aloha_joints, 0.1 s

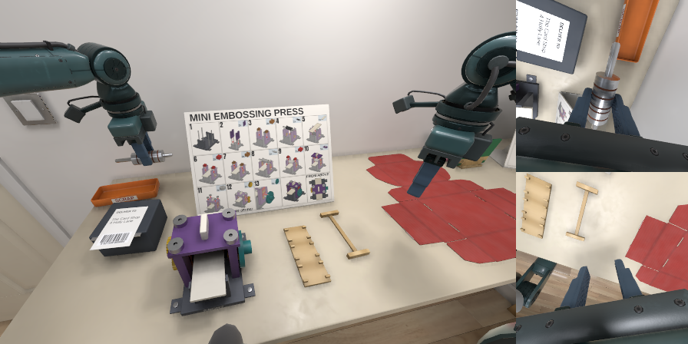R joints 142 75 -121 114 -71 103 0, 360 -363 1074, 1 0 -100, 61 -79 1, 39. L joints 120 32 -115 77 109 -81 -45, 572 207 1063, 18 2 -98, 98 9 18, 31. Torso joints 359. Base. Head -8 35. Camera 117 -12 1305, 81 -11 -57, -14 -99 0
[2.101, 0.558, -2.008, 1.340, 1.906, -1.422, -0.791, 0.28, 2.486, 1.313, -2.105, 1.985, -1.234, 1.803, -0.004, 0.36, 0.359, 0.000, 0.000, 0.000, -0.139, 0.609]

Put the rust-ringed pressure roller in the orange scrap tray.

[2.068, 0.621, -2.029, 1.259, 1.869, -1.392, -0.920, 0.00, 2.487, 1.314, -2.105, 1.986, -1.235, 1.803, -0.004, 0.36, 0.360, 0.000, 0.000, 0.000, -0.140, 0.608]
